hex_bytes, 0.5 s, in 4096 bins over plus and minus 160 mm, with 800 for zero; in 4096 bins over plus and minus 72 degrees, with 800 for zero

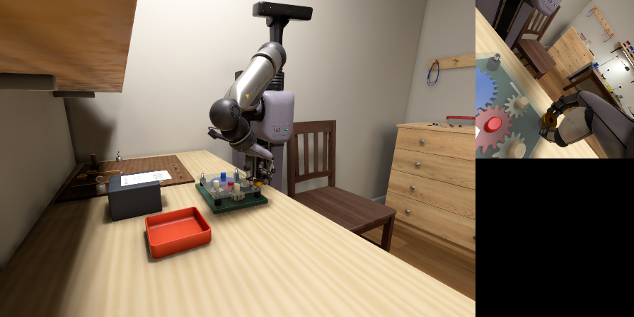R 52 203 547, 0 100 0, 88 0 47, 23, tips 12 22 104, 20 56 105, 5 57 105, -8 36 46. Base. Camera 1043, 0 25 97, 100 0 0

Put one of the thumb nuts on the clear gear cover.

8008008008008008009C37DC70983C80D8A782280D88E824800800800800800800
